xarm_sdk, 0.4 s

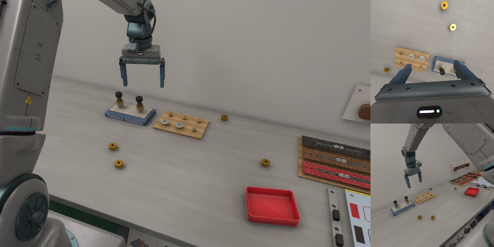R 626 55 1031, -1 -1 -100, -31 95 0, 110. Base. Camera -73 -326 1435, 77 26 -58, 33 -94 3
arm.set_servo_cartesian([626.2, 54.7, 1030.8, -179.9, -0.7, -161.8])
arm.set_gripper_position(850)
base.move(0.0, 0.0, 0.0)

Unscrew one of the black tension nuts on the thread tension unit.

arm.set_servo_cartesian([692.6, 107.9, 989.9, -180.0, -0.5, -158.0])
